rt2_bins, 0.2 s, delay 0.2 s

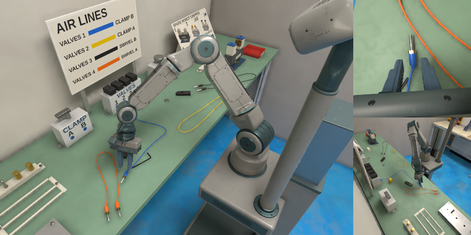R 437 343 54, -12 35 -93, 94 34 0, 26. Base. Camera -60 691 810, 43 -61 -66, -82 -58 0

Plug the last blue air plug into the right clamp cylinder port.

0 127 129 120 128 128 128 194 128 128 128
